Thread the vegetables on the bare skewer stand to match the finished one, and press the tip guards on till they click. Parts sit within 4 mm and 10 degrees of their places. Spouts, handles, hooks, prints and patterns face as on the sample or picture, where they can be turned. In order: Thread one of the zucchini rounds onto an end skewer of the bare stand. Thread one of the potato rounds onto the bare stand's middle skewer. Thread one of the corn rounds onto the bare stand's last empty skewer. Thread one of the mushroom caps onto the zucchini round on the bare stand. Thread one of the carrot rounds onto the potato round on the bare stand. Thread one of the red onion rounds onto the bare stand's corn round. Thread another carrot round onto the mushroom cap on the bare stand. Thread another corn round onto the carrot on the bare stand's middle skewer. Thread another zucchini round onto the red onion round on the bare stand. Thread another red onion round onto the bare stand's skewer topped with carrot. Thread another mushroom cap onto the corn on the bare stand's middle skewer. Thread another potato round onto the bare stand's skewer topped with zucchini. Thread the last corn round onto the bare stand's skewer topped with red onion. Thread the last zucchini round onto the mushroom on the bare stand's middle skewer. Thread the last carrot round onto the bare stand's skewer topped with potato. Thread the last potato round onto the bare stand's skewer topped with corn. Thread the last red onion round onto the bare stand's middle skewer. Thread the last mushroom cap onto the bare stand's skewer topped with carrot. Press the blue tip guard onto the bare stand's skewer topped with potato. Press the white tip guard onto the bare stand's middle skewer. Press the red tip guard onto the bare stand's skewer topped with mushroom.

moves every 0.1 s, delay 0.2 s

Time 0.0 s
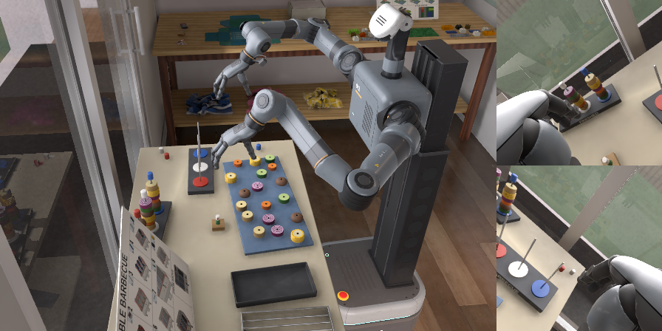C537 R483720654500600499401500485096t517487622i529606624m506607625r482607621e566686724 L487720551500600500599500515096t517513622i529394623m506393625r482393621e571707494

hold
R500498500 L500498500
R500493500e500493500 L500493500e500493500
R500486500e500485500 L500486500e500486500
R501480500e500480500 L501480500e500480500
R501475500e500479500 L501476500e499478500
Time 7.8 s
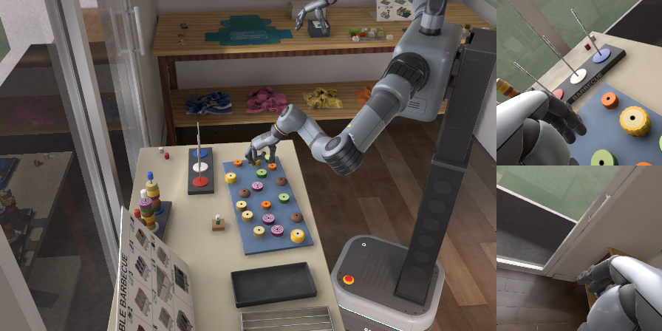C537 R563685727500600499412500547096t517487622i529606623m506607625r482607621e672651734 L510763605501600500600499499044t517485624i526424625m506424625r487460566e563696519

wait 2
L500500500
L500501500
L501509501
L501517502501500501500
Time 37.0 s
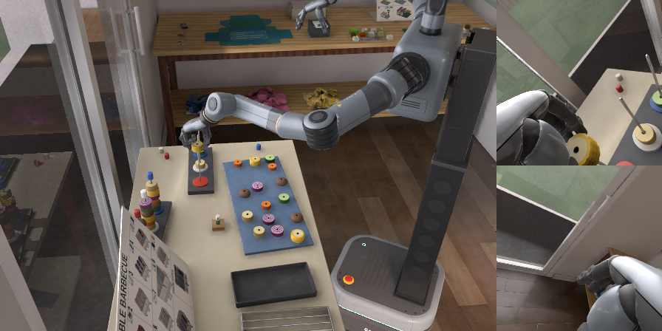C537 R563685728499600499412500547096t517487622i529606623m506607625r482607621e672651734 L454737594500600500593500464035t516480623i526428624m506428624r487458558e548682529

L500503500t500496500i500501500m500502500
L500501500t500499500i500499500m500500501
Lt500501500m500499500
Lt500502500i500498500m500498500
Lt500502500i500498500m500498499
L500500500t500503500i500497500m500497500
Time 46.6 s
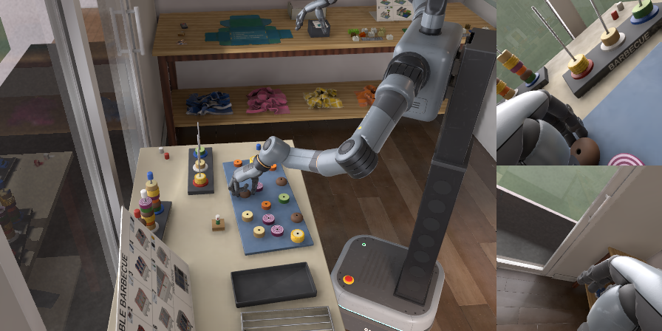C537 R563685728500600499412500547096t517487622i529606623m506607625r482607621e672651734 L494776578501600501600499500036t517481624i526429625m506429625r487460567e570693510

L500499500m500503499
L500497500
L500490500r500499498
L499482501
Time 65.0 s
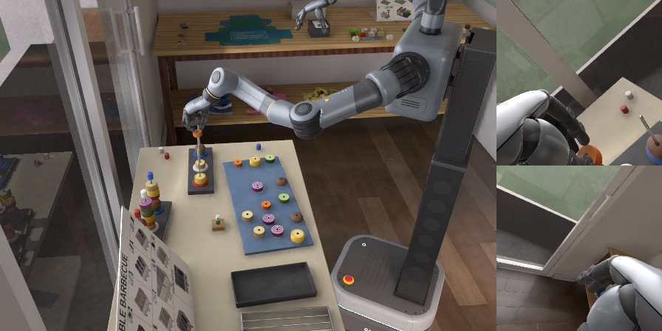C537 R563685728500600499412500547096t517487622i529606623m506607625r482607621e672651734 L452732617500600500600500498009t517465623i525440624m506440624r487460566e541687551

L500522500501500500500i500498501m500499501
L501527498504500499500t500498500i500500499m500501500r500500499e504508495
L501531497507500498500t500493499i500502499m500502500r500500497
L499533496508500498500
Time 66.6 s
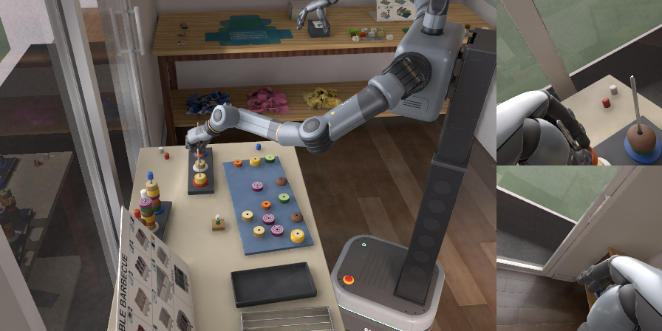C537 R564684727499600499412499547096t517487622i529606623m506607625r482607621e672651734 L452757617499596527600502497000t519461622i524443623m506447620r487459562e547699548

L500529497
Lr500500501
hold
hold
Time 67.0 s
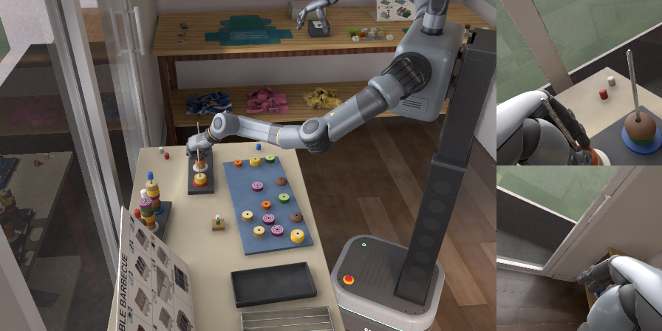C537 R564685727499600499412500547096t517487622i529606623m506607625r482607621e672651734 L452764617500596527600501497001t518462622i524442624m506447621r487460564e548701551

hold
L501520498
L500521498
L500522498
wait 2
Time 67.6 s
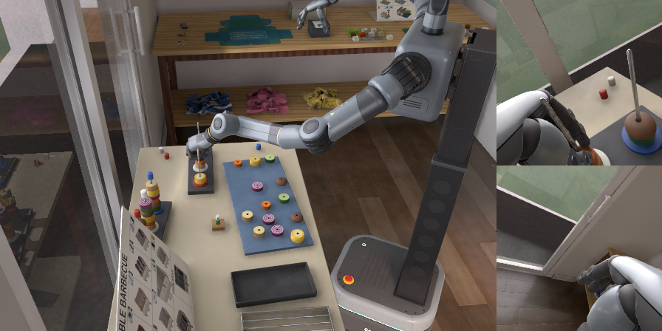C537 R565684727499600499412499547096t517487622i529606623m506607625r482607621e672651734 L452764617499596527600502497001t519462622i525442624m506447621r487460565e548701551

L500514498
L500504498i500496501m500493504r500500501e499497495
L500485498t498510502i501492501m500488504e497490488
L500463499t499517501i501486500m500480503r500500502
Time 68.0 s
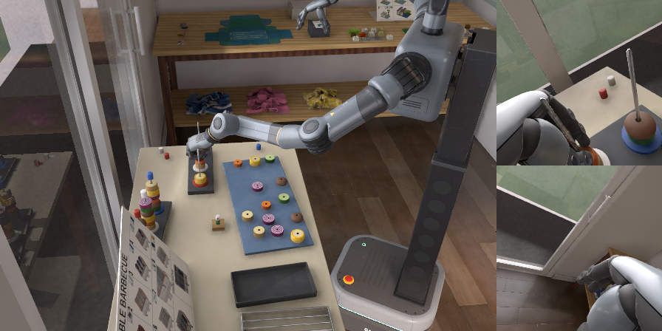C537 R564685728499600499412500547096t517487622i529606623m506607625r482607621e672651734 L452764617500596526600501497002t518463622i525442624m506446621r487460565e548701551

L501448500t500518500i502484500m500481501r500500501
L502446500
L501451501
L502460500
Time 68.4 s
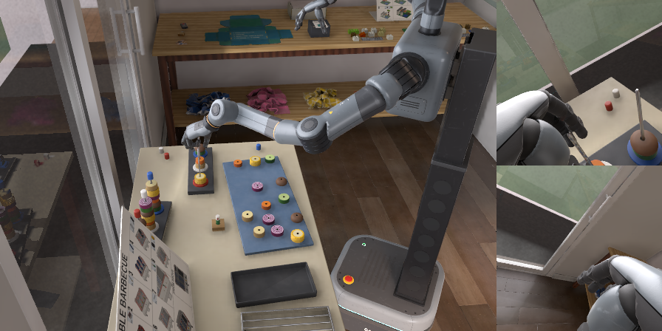C537 R563685727500600499412500547096t517487622i529606623m506607625r482607621e672651734 L452748616501597526600500497038t517480624i526426625m506426625r487460567e547696545

L509476495498502499500
L519491489497504500500
L530505483496506501500e513495469
L538516479495507501500
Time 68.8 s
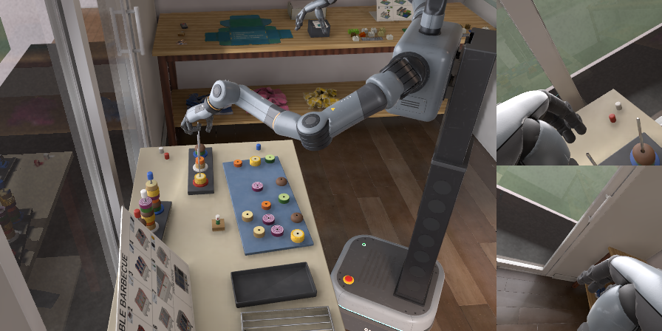C537 R563685728500600499412500547096t517487622i529606623m506607625r482607621e672651734 L455733615501597524600500495046t517484623i526422625m506422625r487460567e545690540

L541522478495507500500
L541524479495507500500
L541523479495508500500
L541523478494508501500
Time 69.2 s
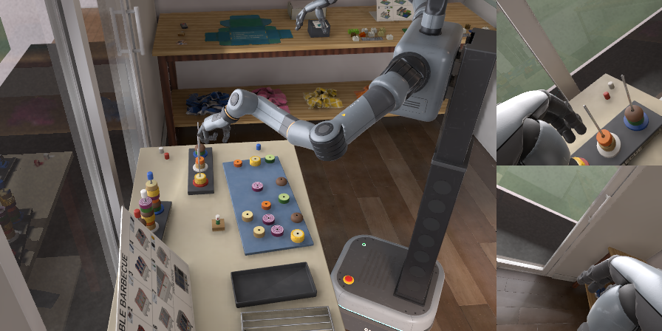C537 R563685727500600499412500547096t517487622i529606623m506607625r482607621e672651734 L471740605502599517599501486046t517484623i526422625m506422625r487460567e553689526

L541522478494507501500e521487474
L541523478495507500500
L541523479495508500500
L539524480495507500500
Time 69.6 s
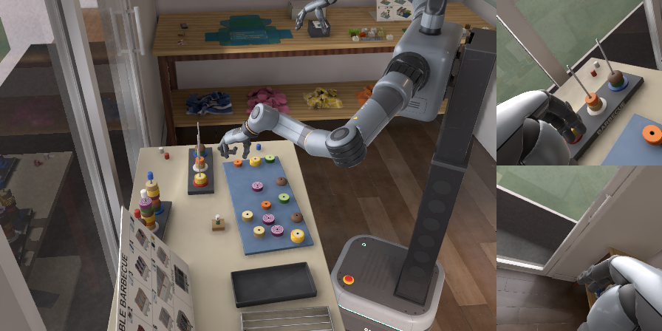C537 R563685728500600499412500547096t517487622i529606623m506607625r482607621e672651734 L489750595501600509597501475046t517484623i526422625m506422625r487460567e563685513

L531525483495506500500
L522525488496505500500
L511520494498503500500
L503514499
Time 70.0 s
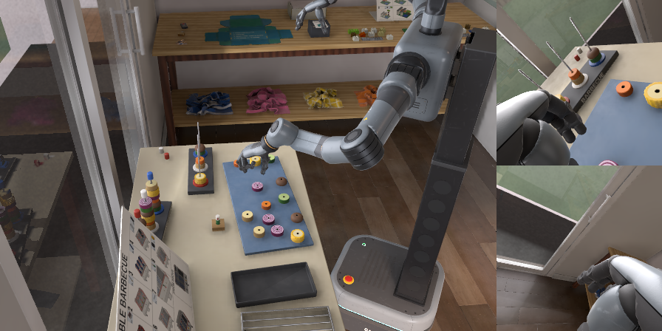C537 R563685727500600499412500547096t517487622i529606623m506607625r482607621e672651734 L504760587501600501594500465046t517484623i526422625m506422625r487460567e571681505

L500507500
hold
hold
L500500500
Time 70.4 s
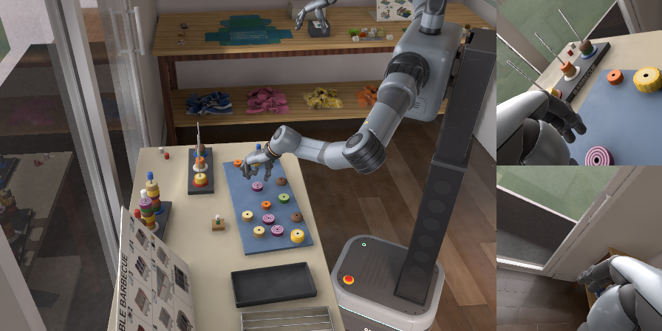C537 R563685728500600499412500547096t517487622i529606623m506607625r482607621e672651734 L506765586501600501593499463046t517484623i526422625m506422625r487460567e573684505

L499502500
L499510500
L499517500
L500520501
L500519500t500496500i500503500m500503500
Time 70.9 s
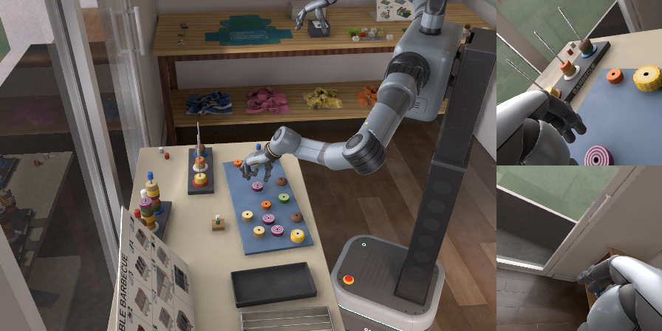C537 R563685728500600499412500547096t517487622i529606623m506607625r482607621e672651734 L506767586501600500593499464046t517484623i526422625m506422625r487460567e574686505

L501514500t500494500i500505500m500505500
L501510500i500505500m500506500
Lt500496500i499505500m500506500
L500502500t500501500i500501500m500506500
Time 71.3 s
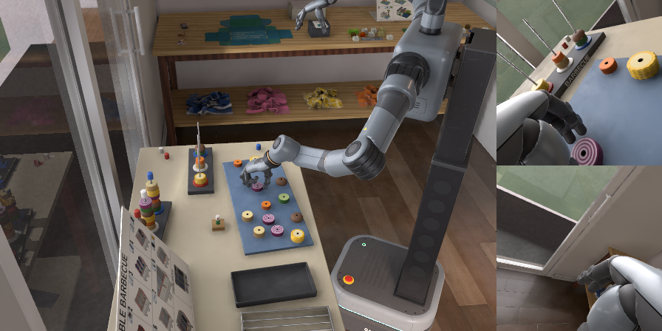C537 R563685728500600499412500547096t517487622i529606623m506607625r482607621e672651734 L506775586501600501593499463040t517482624i526425625m506425625r487460567e575692507

Lt500498499i500502499m500501499
Lt501493499i500503499m500502499r500500498
Lt501491499m500501499r500500497
hold
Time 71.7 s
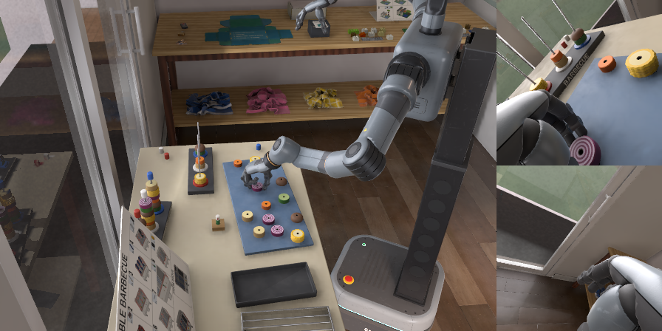C537 R563685728500600499412500547096t517487622i529606623m506607625r482607621e672651734 L506776586501600501593500463036t517481623i526428624m506429625r487460567e575692507

Lm500502499r500500497
L500500500t500494499i500503500r500500497
L500498500m500503499
L500491500r500500497e496491498
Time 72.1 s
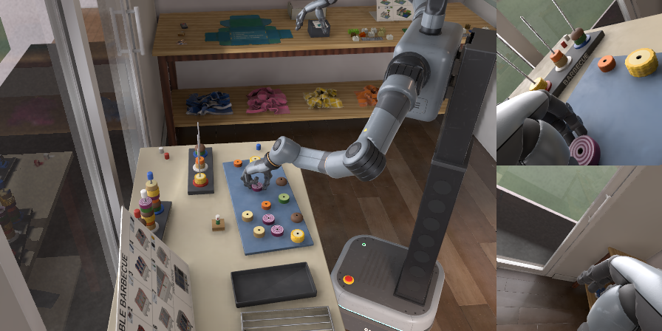C537 R563685728500600499412500547096t517487622i529606623m506607625r482607621e672651734 L506776586501600501593500463035t517479623i526427624m506429624r487460563e575693507

L498482500
L491469501
L483459502r500499498
L471460504
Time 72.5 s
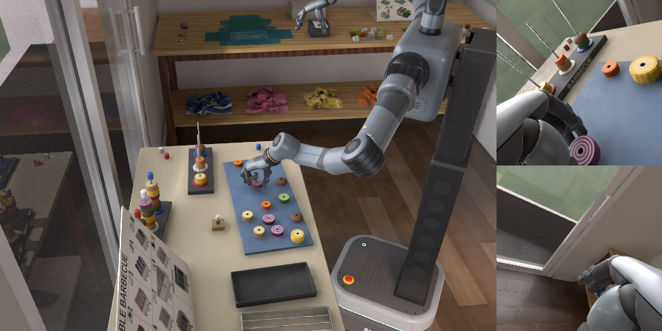C537 R563685727500600499412500547096t517487622i529606623m506607625r482607621e672651734 L505770586501600501593499464035t517479623i526427625m506428624r487460560e574689506

L460465506
L456467506r500499499
L456467506
L457466506
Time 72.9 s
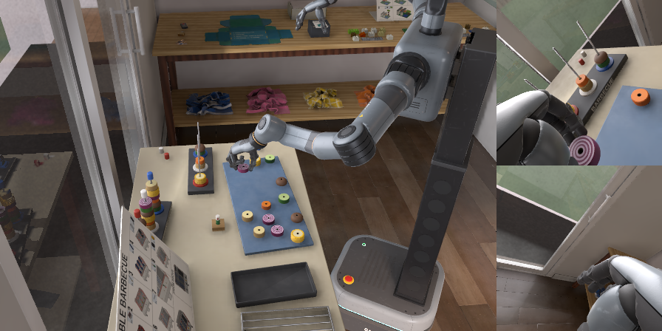C537 R563685728500600499412500547096t517487622i529606623m506607625r482607621e672651734 L491754588501600501593499463035t517479623i526427625m506428624r487459558e567681508

L458466506
L456468506
L455472506
L458480506
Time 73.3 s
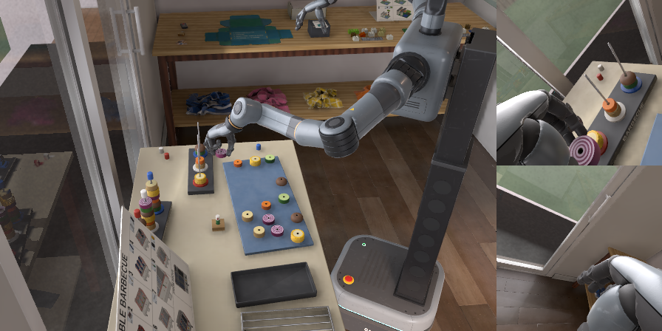C537 R563685727500600499412500547096t517487622i529606623m506607625r482607621e672651734 L472740591501600500593499463035t517479623i526427625m506428624r487458557e558678515

L463490505
L476500503
L489505501500499501500
L497505500
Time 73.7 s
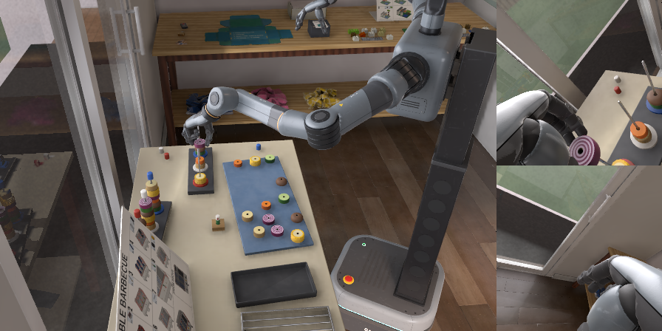C537 R563685728500600499412500547096t517487622i529606623m506607625r482607621e672651734 L455733594502600500593499463035t517479623i526427625m506428624r487458557e549680527

hold
hold
hold
L501503499
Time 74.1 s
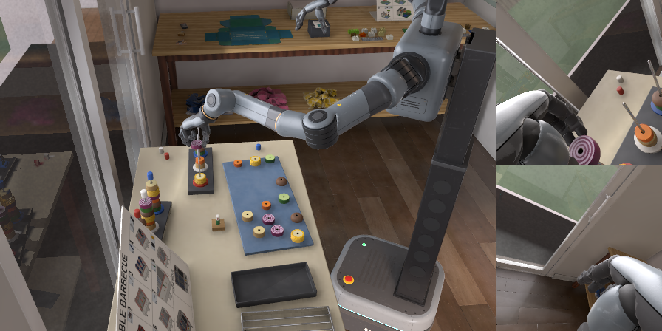C537 R563685727500600499412500547096t517487622i529606623m506607625r482607621e672651734 L453734594501600500593499464035t517479623i526427625m506428624r487458557e547681530

L502506498
L501507499
L500506500
L500506500
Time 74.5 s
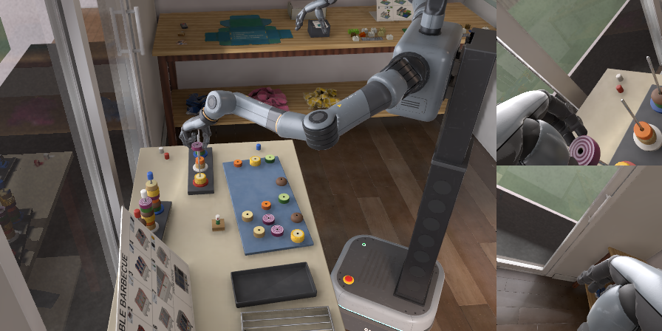C537 R563685728500600499412500547096t517487622i529606623m506607625r482607621e672651734 L454736594501600500593499464035t517479623i526427625m506428624r487458557e548682529

L500505499
L501505499
hold
hold
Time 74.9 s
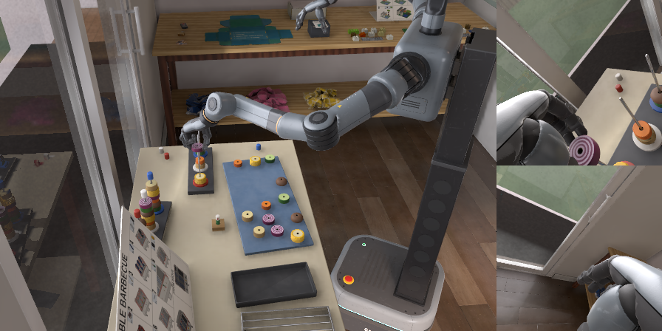C537 R563685728499600499412500547096t517487622i529606623m506607625r482607621e672651734 L454737594500600500593500464034t517479623i526427625m506429624r487458557e548683529

hold
L500502499t501496500m500502500
L500501499t500499500i500501500m500501500
L500501499t500501500i500499500m500499500
Lt500501500i500498500
Lt500502500i500498500m500498500
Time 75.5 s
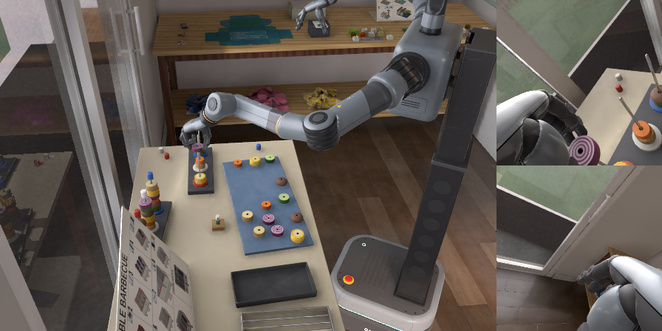C537 R563685728500600499412500547096t517487622i529606623m506607625r482607621e672651734 L454737594501600500593500464035t517479623i526427625m506429624r487458557e548683529

L500500499t500502500i500497500m500497500
L500495499t500504500i500497500m500496500e499494498
L500489500t500502500i500497500
L500484502t500502500m500497500r500501504
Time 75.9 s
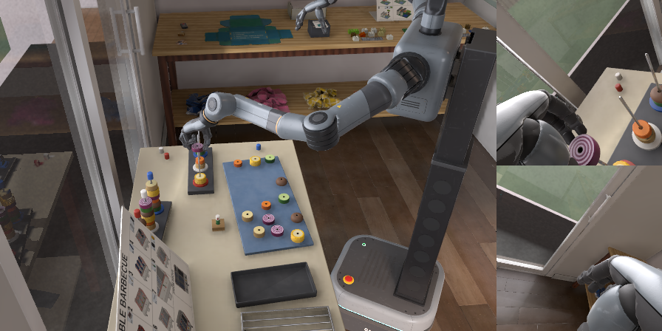C537 R563685728500600499412500547096t517487622i529606623m506607625r482607621e672651734 L454737594501600500593499464040t516482623i526424625m506426624r487458557e548683529

L501483504t500496500i500503500m500503500r500502509
L501489503t500491500i499509500m500509500
L500498501t500488500i499512500m500512500
Lt500489500i499512500m500512500
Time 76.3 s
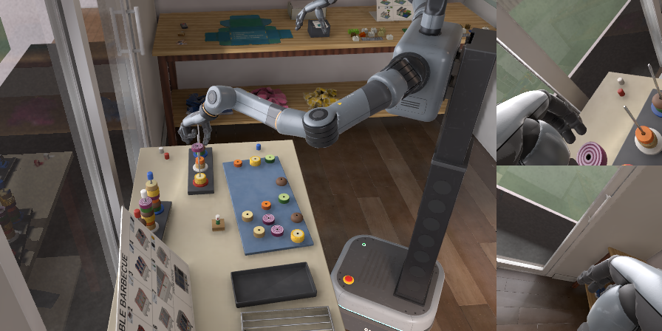C537 R563685728500600499412500547096t517487622i529606623m506607625r482607621e672651734 L454731594501600500593499464041t517482623i526424625m506425624r487460563e547679529

L500502500t501500500i500501500m500501500
L500502499t501496499i500503499m500502499r500499499
Lt500499500i500503500m500503500r500500501
L500501500t500497500m500504500r500500501
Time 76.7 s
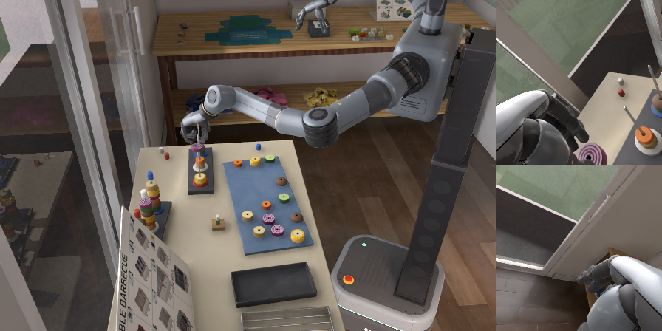C537 R563685728500600499412500547096t517487622i529606623m506607625r482607621e672651734 L454732594501600500593499464022t517473623i525434625m506435624r487460566e547679529

L500502500t500498500r500500501
L500502500t500499500
L500502500t500495499i500503499m500502499r500500498
L500505500t500501500i500501499m500499500r500500499
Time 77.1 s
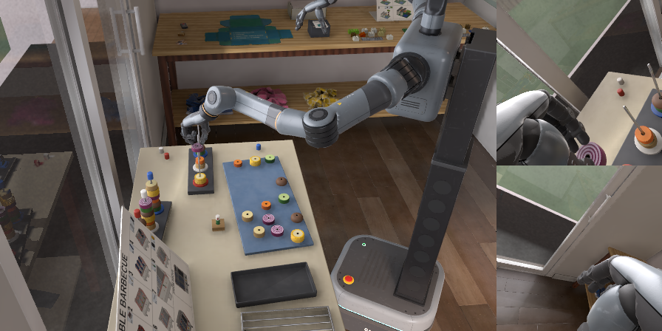C537 R563685728500600499412500547096t517487622i529606623m506607625r482607621e672651734 L454732594501600500593499464015t517470623i525438625m506438624r487460567e547680529

L501509500t500498500i500502500m500501500
L501515499501500500500t500496499i500502499m500502499r500500497
L500522499502500499500
L500526498505500497500m500502500r500500497
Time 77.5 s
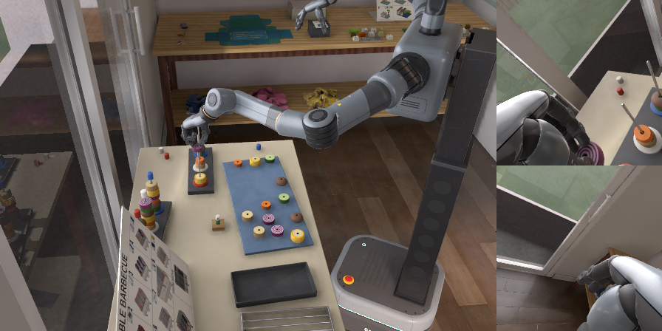C537 R563685728500600499412500547096t517487622i529606623m506607625r482607621e672651734 L454734595500600501593500464012t517468623i525440624m506439624r487460566e547681529

L499527497507500496500r500500497
L499526496508500496500
L499525496509500496500i500501501r500500497
L499524497509500496500
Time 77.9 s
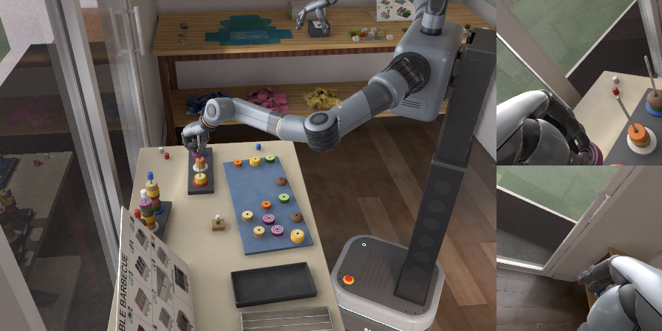C537 R564685728499600499412500547096t517487622i529606623m506607625r482607621e672651734 L454741594503600509593500463004t518463622i524443623m506443622r487460562e548684530

L500526497508500496500
L500530497506500496500m500499501r500499498
L500534498504500497500r500499499
L500537499502500498500t499502501m500498502r500499500
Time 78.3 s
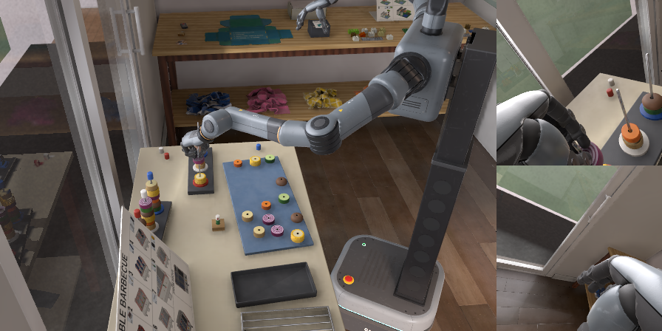C537 R564685728499600499412500547096t517487622i529606623m506607625r482607621e672651734 L453747594508597522593501463003t518463621i524443624m506444622r487460559e549687530

L501538499t499503501i500499500m500497502r500499502
L501537499r500500502
L501535499t499504502i500498501r500500503
L501528499m500496503r500501503
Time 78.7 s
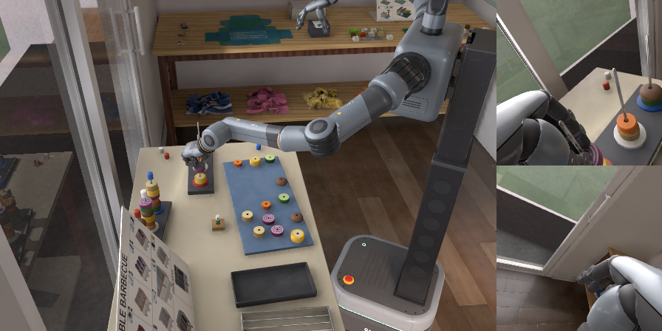C537 R564685728499600499412500547096t517487622i529606623m506607625r482607621e672651734 L453757594509597525593501463003t518464622i524444624m506445622r487458559e549691533

L501521500t499503501
L501514500i500499500m500497502
Lr500500501
Lt499502501r500500501
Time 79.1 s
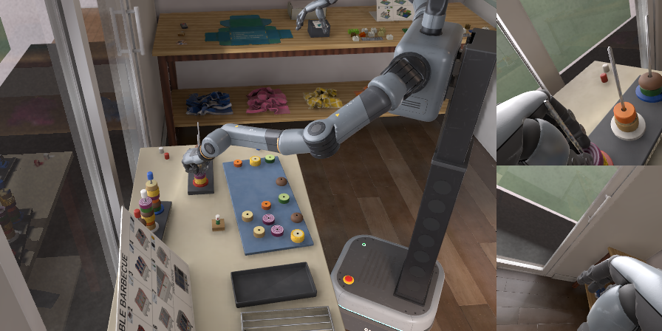C537 R564685728499600499412500547096t517487622i529606623m506607625r482607621e672651734 L453763594509597524593501463005t518465622i524443624m506445622r487459563e549694536

hold
L501511499t499502501i500500501r500500501
L501503499t499503501i500498501m500495503r500500502
L501491500t499505501i500496501m500493503e500492493
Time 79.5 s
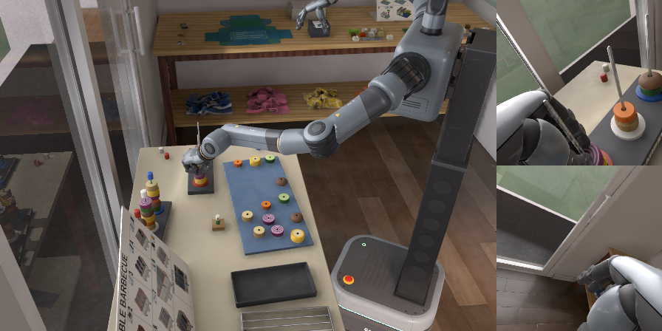C537 R564685728499600499412500547096t517487622i529606623m506607625r482607621e672651734 L453763594509597524593501463005t518465622i524443624m506445622r487459563e549694536

L500471500t499510501i501489500m500487502r500500503e499484487
L500452500t499513501i501486500m500485501e498478484
L502445500i501488500
L502447501t500506500m500494500
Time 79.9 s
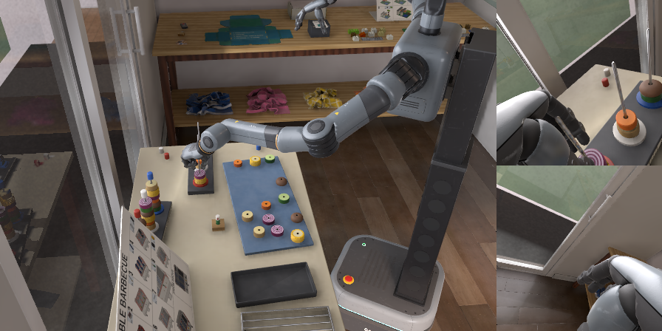C537 R563685728500600499412500547096t517487622i529606623m506607625r482607621e672651734 L453755594510597524593500463020t517472624i525436625m506435624r487459566e549691533

L502457503
L505470506498500500500
L514491513497499500500
L523510520496498501500
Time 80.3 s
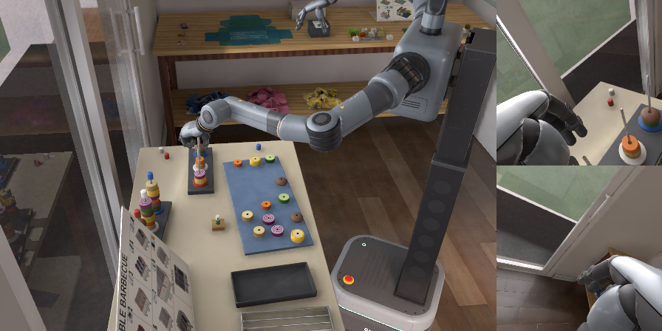C537 R563685728500600499412500547096t517487622i529606623m506607625r482607621e672651734 L454735594509597524593500464037t517480624i526426625m506426625r487459567e549682527

L531523526494498502500
L535528530493498502500
L536532532493497502500
L535532532494497502500
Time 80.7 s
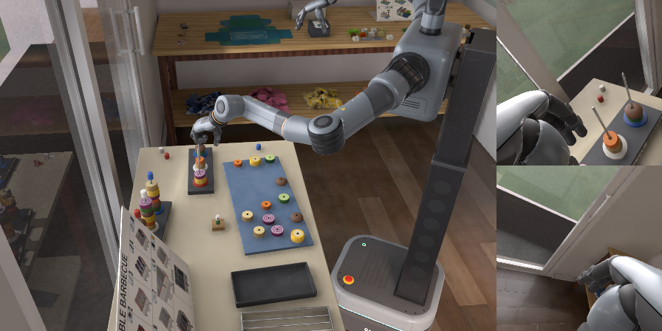C537 R563685727500600499412500547096t517487622i529606623m506607625r482607621e672651734 L465739603506599516594499466037t517480624i526426625m506426625r487459567e551683525

L535531531494498502500
L534530529493498502500e501522516
L528530525494498502500e501520517
L520529518495498502500e502518517
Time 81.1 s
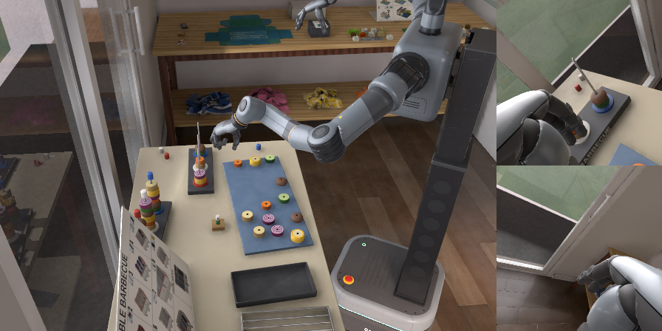C537 R563685728500600499412500547096t517487622i529606623m506607625r482607621e672651734 L481753616503600506596499470037t517480624i526426625m506426625r487459567e553693529

L511524509
L503516503499500500500
L500508499
L500502499
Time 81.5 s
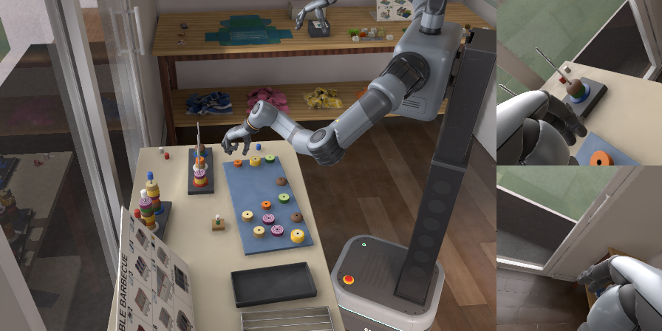C537 R563685728500600499412500547096t517487622i529606623m506607625r482607621e672651734 L488764623500600500596500473037t517480624i526426625m506426625r487459567e554700535

hold
hold
L500509500500499500500
L500518501
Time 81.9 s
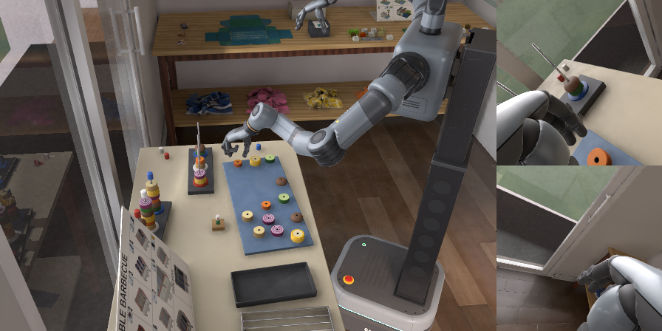C537 R563685728500600499412500547096t517487622i529606623m506607625r482607621e672651734 L488765622500600500596500473037t517480624i526426625m506426625r487459567e554701536

L500521501
L500519500t500496500i500504500m500503500
L501515500t500494500i499506500m500505500
L500509499t500494500i499506500m500505500
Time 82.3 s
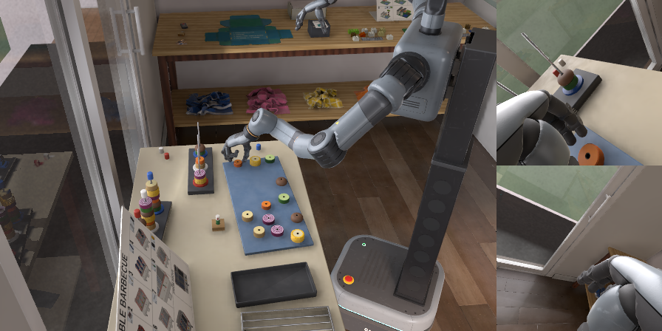C537 R563685728500600499412500547096t517487622i529606623m506607625r482607621e672651734 L488772623501600500596500473037t517480624i526426625m506426625r487459567e555704538

L500504500t500495500i499506500m500505500
Lt500500499i500501500m500505500
Lt500499500i500503500m500501500
Lt501494499i500505499m500502499r500500499
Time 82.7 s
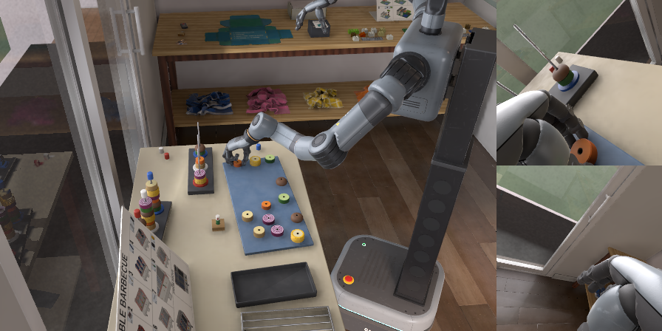C537 R563685728499600499412500547096t517487622i529606623m506607625r482607621e672651734 L488775623500600500596500473028t516476624i525431625m506432625r487459567e556706539

Lt501489498i500506498m500502498r500500497
Lt501487497i500506498m500504498
L500500499r500500497
L500493500r500500497
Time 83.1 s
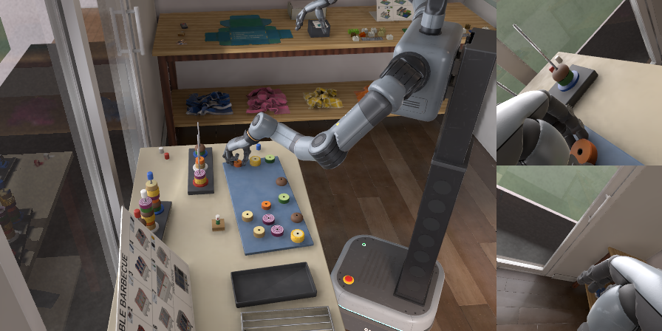C537 R563685728500600499412500547096t517487622i529606623m506607625r482607621e672651734 L488775623500600500596500473026t516475624i525432625m506433624r487459565e556706539

L499484500t502489498i499507499r500500497
L496470502500498500500r500500497e492488496
L492459503500495500500e488485499
L484456507500494500500r500500497
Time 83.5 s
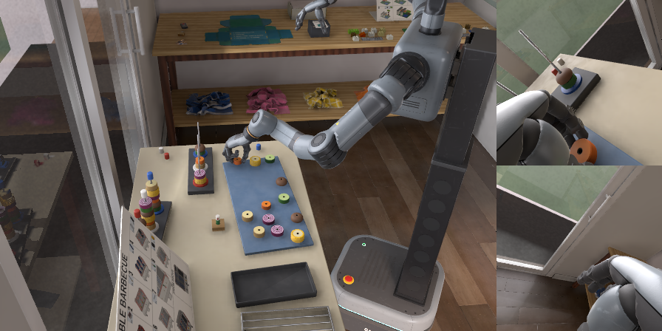C537 R563685728500600499412500547096t517487622i529606623m506607625r482607621e672651734 L488771623501600500597500474026t517475623i525432625m506433624r487459562e556705538

L475458511500494500500
L470462514500494499500
L467465514500494499500t501489498r500499498
L466467515499495500500
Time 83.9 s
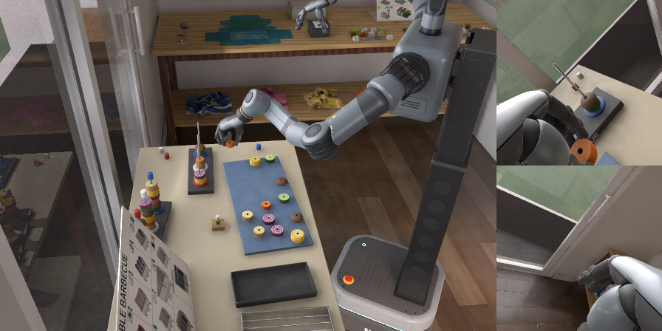C537 R563685727500600499412500547096t517487622i529606623m506607625r482607621e672651734 L479752626500600501598500483026t517475624i525432625m506433624r487459559e550699541

L465468515499494501500
L463470515500494501500
L463475515500495501500e487480538
L467482514500495501500
